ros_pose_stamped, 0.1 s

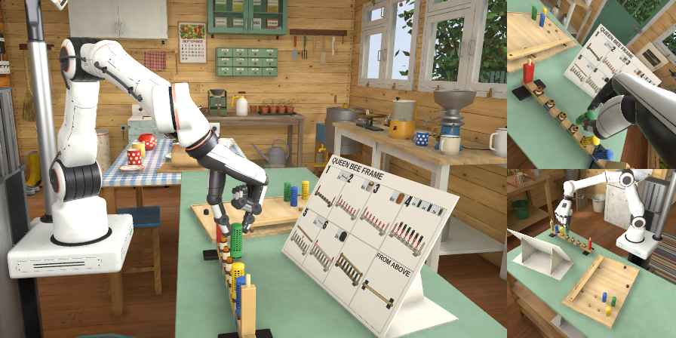R 482 -398 163, 1 0 -100, 95 31 1, 8, tips 21 46 176, 22 86 178, 9 64 89, -14 60 80, -31 59 73. Base. Camera 386 -1229 486, 15 96 -23, 99 -15 1
pose: {position: {x: 0.4817, y: -0.3976, z: 0.1633}, orientation: {x: 0.588, y: 0.809, z: 0.002, w: 0.002}}
gripper: {position: 0.0078}
thumb: {thumb_x: 0.0212, thumb_y: 0.0459, thumb_z: 0.1762}
index: {index_x: 0.0220, index_y: 0.0857, index_z: 0.1778}
middle: {middle_x: 0.0089, middle_y: 0.0642, middle_z: 0.0895}
ring: {ring_x: -0.0145, ring_y: 0.0600, ring_z: 0.0798}
little: {little_x: -0.0310, little_y: 0.0594, little_z: 0.0727}
base: {forward: 0.0000, left: 0.0000, turn_left: 0.000}

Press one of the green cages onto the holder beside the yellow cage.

pose: {position: {x: 0.4731, y: -0.4107, z: 0.1515}, orientation: {x: 0.588, y: 0.809, z: -0.003, w: 0.000}}
gripper: {position: 0.0000}
thumb: {thumb_x: 0.0233, thumb_y: 0.0624, thumb_z: 0.1712}
index: {index_x: 0.0250, index_y: 0.0692, index_z: 0.1725}
middle: {middle_x: 0.0092, middle_y: 0.0637, middle_z: 0.0896}
ring: {ring_x: -0.0143, ring_y: 0.0598, ring_z: 0.0796}
little: {little_x: -0.0303, little_y: 0.0589, little_z: 0.0732}
base: {forward: 0.0001, left: 0.0002, turn_left: 0.000}
